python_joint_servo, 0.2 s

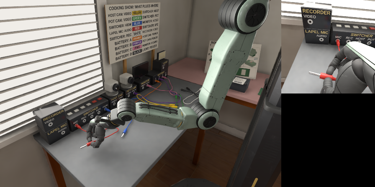R joints -43 3 105 -22 -73 78, 519 339 46, 14 46 -88, 91 -41 -7, 0, tips 22 41 128, 25 67 130, 8 54 76, -14 51 68. Torso joints 666. Base. Camera 24 727 635, 46 -75 -48, -85 -53 1
arm.servo_j([-0.751, 0.053, 1.840, -0.389, -1.271, 1.354])
arm.gripper.move(0.000)
arm.move_thumb(0.022, 0.041, 0.128)
arm.move_index(0.025, 0.067, 0.130)
arm.move_middle(0.008, 0.054, 0.076)
arm.move_ring(-0.014, 0.051, 0.068)
torso.move(0.666)
base.move(0.000, 0.000, 0.000)

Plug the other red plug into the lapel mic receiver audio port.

arm.servo_j([-0.774, 0.150, 1.766, -0.464, -1.419, 1.571])
arm.move_thumb(0.025, 0.058, 0.120)
arm.move_index(0.028, 0.052, 0.121)
arm.move_ring(-0.014, 0.052, 0.067)
